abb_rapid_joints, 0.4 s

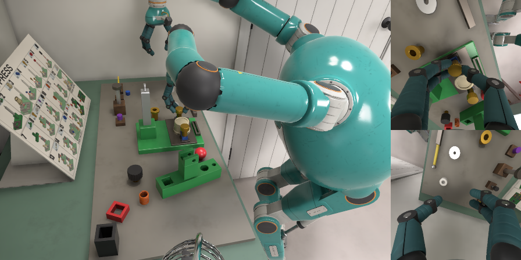R joints 140 42 -83 59 109 -102 -1, 604 -72 207, 0 -1 -100, 65 76 0, 51, tips 0 -35 145, 12 34 146, -12 34 146. L joints 130 64 -83 110 106 -86 69, 474 113 91, 0 -1 -100, -100 8 0, 18, tips 0 18 145, 12 -16 146, -12 -17 146. Torso joints 339. Base. Camera 279 871 599, 14 -78 -61, -97 -22 5
T_ROB_R: MoveAbsJ [139.6,42.5,-82.6,59.3,108.7,-102.2,-1.0], vmax, fine, tool0;
T_ROB_R: g_MoveTo 51.4;
T_ROB_R: Set_thumb [0.0,-34.7,145.1];
T_ROB_R: Set_index [11.5,33.8,146.0];
T_ROB_R: Set_middle [-11.5,33.8,146.3];
T_ROB_L: MoveAbsJ [129.6,63.9,-83.2,110.0,106.2,-86.3,69.2], vmax, fine, tool0;
T_ROB_L: g_MoveTo 17.6;
T_ROB_L: Set_thumb [0.0,18.3,144.9];
T_ROB_L: Set_index [11.5,-15.6,145.7];
T_ROB_L: Set_middle [-11.5,-17.1,146.3];
Set_torso [338.8];
Set_base [0.0,0.0,0.0];

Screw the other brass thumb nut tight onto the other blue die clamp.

T_ROB_R: MoveAbsJ [139.7,42.3,-82.6,59.0,108.7,-102.4,-1.2], vmax, fine, tool0;
T_ROB_R: Set_thumb [0.0,-34.8,144.9];
T_ROB_R: Set_index [11.5,33.5,145.8];
T_ROB_R: Set_middle [-11.5,33.8,146.2];
T_ROB_L: MoveAbsJ [126.5,63.9,-78.9,109.5,105.0,-88.8,16.6], vmax, fine, tool0;
T_ROB_L: g_MoveTo 2.5;
T_ROB_L: Set_thumb [0.0,-6.1,132.9];
T_ROB_L: Set_index [11.5,0.6,138.8];
T_ROB_L: Set_middle [-11.5,1.9,138.2];
Set_torso [337.5];
Set_base [0.1,-0.2,0.0];
